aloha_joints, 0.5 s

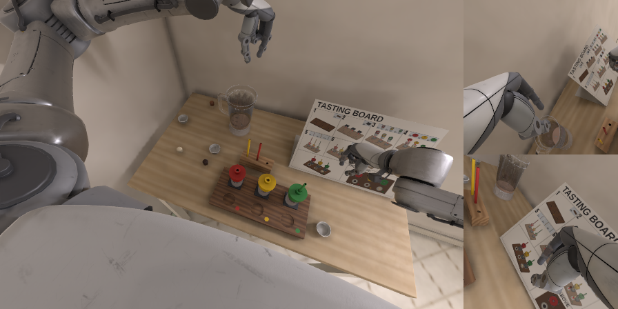R joints 47 74 -81 126 27 -40 60, 540 -245 152, -1 0 -100, 86 51 0, 11, tips 15 32 134, 16 70 135, 7 47 80, -11 43 71. L joints 71 63 -48 130 71 -80 51, 585 137 453, 0 0 -100, -86 50 0, 12, tips 15 -31 134, 17 -71 135, 7 -47 80, -11 -44 71. Torso joints 922. Base. Head 21 58. Camera 120 23 725, 49 19 -85, 35 -94 0
[1.232, 1.101, -0.835, 2.272, 1.245, -1.389, 0.896, 0.11, 0.015, -0.031, 0.134, 0.017, -0.071, 0.135, 0.007, -0.047, 0.080, -0.011, -0.044, 0.071, 0.821, 1.286, -1.420, 2.199, 0.463, -0.703, 1.045, 0.10, 0.015, 0.032, 0.134, 0.016, 0.070, 0.135, 0.007, 0.047, 0.080, -0.011, 0.043, 0.071, 0.922, 0.000, 0.000, 0.000, 0.361, 1.017]

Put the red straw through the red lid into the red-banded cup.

[1.232, 1.102, -0.834, 2.275, 1.245, -1.388, 0.898, 0.12, 0.015, -0.030, 0.134, 0.017, -0.071, 0.135, 0.007, -0.047, 0.080, -0.011, -0.043, 0.071, 0.982, 1.019, -1.427, 2.187, 0.516, -0.954, 1.126, 0.10, 0.015, 0.031, 0.134, 0.016, 0.070, 0.135, 0.007, 0.046, 0.080, -0.011, 0.043, 0.072, 0.922, 0.000, 0.000, -0.001, 0.359, 1.015]
